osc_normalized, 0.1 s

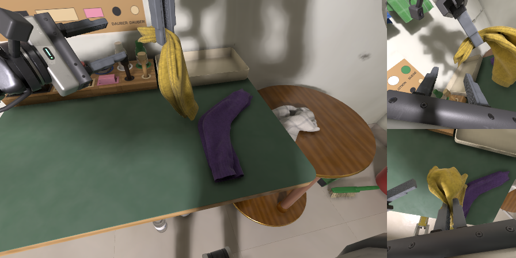R 471 -62 1009, 0 0 -100, 39 -92 0, 8. L 504 40 997, 55 -83 -5, -55 -32 -77, 52. Base. Head -15 48. Camera 116 -20 1149, 65 -17 -74, -26 -97 0

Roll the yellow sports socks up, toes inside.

[-0.001, -0.007, 0.010, 0.000, 0.000, 0.040, 0.90, -0.028, -0.036, 0.004, -0.003, -0.036, -0.047, 0.05, 0.000, 0.000, 0.000, 0.000, 0.000]
